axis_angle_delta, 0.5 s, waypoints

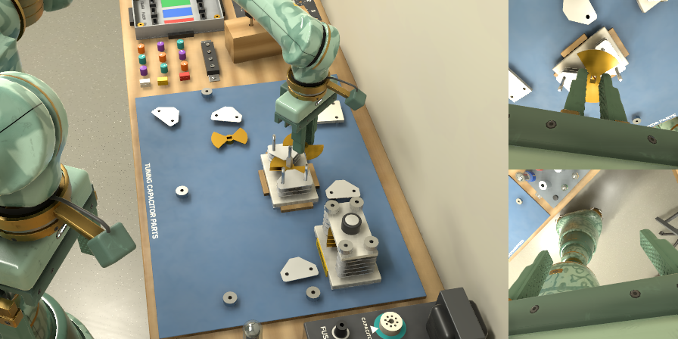R 385 -221 1308, -1 0 -100, 0 -100 0, 110. L 481 353 991, 0 0 -100, -39 -92 0, 16. Base. Camera 663 -512 1864, -20 65 -73, 95 30 0

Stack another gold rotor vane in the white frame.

left position: -2.3 0.9 -0.6; gripper: 0.0
base: 0.0 0.0 0.0
